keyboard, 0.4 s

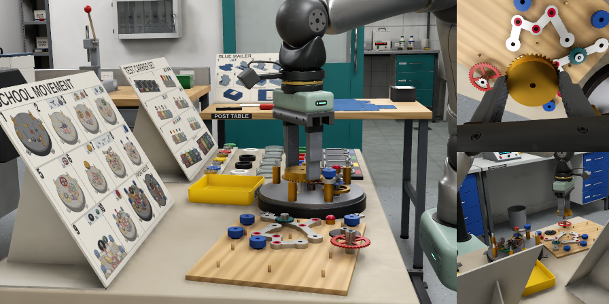R 111 213 952, 1 100 0, -38 0 92, 55. Base. Camera 337, 0 19 98, 100 2 0

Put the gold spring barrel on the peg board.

> a3 f40 s79 x10
